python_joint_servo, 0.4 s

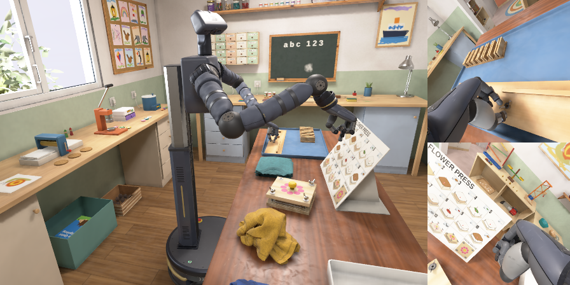R joints 37 59 -17 94 57 -78 12, 577 -444 295, 0 -1 -100, 100 0 0, 0, tips 21 44 80, 17 48 125, 6 43 74, -10 40 66, -22 39 60. L joints 52 62 -100 114 11 -66 108, 433 307 31, 0 0 -100, -91 -42 0, 4, tips 15 -33 124, 16 -61 125, 6 -43 74, -10 -40 66, -22 -39 59. Torso joints 794. Base. Camera 215 -1397 629, -10 94 -34, 100 9 -5
right.servo_j([0.648, 1.030, -0.289, 1.638, 0.994, -1.364, 0.207])
right.gripper.move(0.000)
right.move_thumb(0.021, 0.044, 0.080)
right.move_index(0.017, 0.048, 0.125)
right.move_middle(0.006, 0.043, 0.074)
right.move_ring(-0.010, 0.040, 0.066)
right.move_little(-0.022, 0.039, 0.060)
left.servo_j([0.906, 1.086, -1.737, 1.992, 0.191, -1.149, 1.881])
left.gripper.move(0.004)
left.move_thumb(0.015, -0.033, 0.124)
left.move_index(0.016, -0.061, 0.125)
left.move_middle(0.006, -0.043, 0.074)
left.move_ring(-0.010, -0.040, 0.066)
left.move_little(-0.022, -0.039, 0.059)
torso.move(0.794)
base.move(0.000, 0.000, 0.000)

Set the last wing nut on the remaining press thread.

right.move_middle(0.006, 0.044, 0.074)
right.move_ring(-0.010, 0.040, 0.067)
left.servo_j([0.906, 1.087, -1.737, 1.992, 0.192, -1.148, 1.880])
left.gripper.move(0.000)
left.move_thumb(0.015, -0.040, 0.124)
left.move_index(0.017, -0.053, 0.126)
left.move_little(-0.022, -0.039, 0.060)
